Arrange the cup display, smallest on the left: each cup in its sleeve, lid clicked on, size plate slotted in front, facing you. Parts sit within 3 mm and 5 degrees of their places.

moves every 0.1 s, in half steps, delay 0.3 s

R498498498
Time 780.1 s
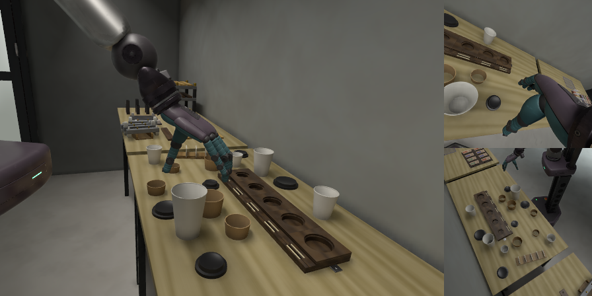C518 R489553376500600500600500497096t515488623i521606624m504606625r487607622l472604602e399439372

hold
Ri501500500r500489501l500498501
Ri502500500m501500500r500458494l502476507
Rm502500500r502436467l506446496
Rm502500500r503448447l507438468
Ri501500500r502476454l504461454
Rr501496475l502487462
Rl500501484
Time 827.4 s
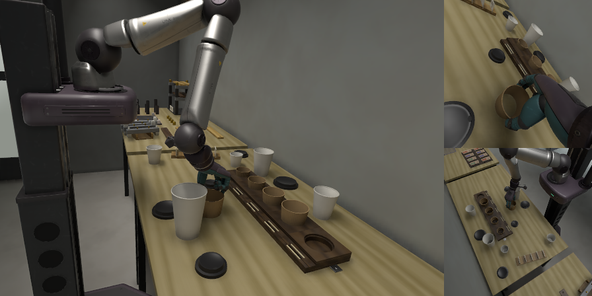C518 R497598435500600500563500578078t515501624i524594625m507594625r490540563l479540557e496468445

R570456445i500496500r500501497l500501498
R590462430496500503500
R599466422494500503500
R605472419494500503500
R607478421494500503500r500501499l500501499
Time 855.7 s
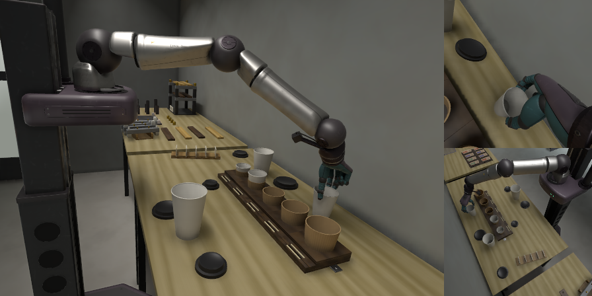C518 R587591440500600500568500573067t515505624i524587625m506588625r490540564l479539558e502494449

R380430520497494496500i500497500m500497500r500501498l500501498
R374440525495494497500t500505500i500498500l500501499
R373454527495494497500t500504500i500499500m500498500r500502500
R383474526t500503500m500498500r500501501l500500501
R400494523t500502500m500499500r500500502l500500502
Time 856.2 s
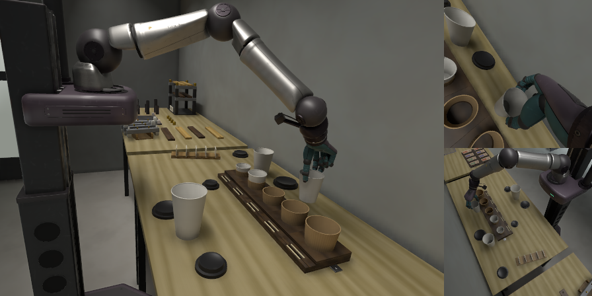C518 R572576441502600499567499574065t515505624i524585625m506586625r490540559l479539554e496471458

R430512517i500499500r500499502l500500502
R461522510t500502500r500499502l500500502
R482522503r500500502l500500502
R494516499
R496508499
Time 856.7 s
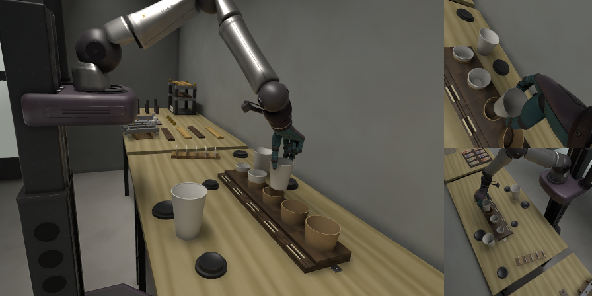C518 R550571446504600497565500576066t515504624i524586625m506586625r490541561l479540555e488455464

hold
Rt501503501
hold
Rt501505501m500498500
Rt500508500i499497500m500497500r500500499l501500499
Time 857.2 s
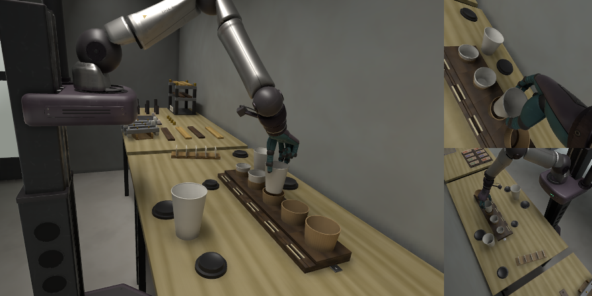C518 R548574447504600497565500576067t515504624i524586625m506586625r490541563l478540557e488456464

R498500500500500498500t500509500m500496500r499500497l501501498
R498508500497500496500
R498518502495500493500t500507500i500496500r500500497l500500498
R498536502r500501497l500500498
R498548500495500497500m500496499l500500498
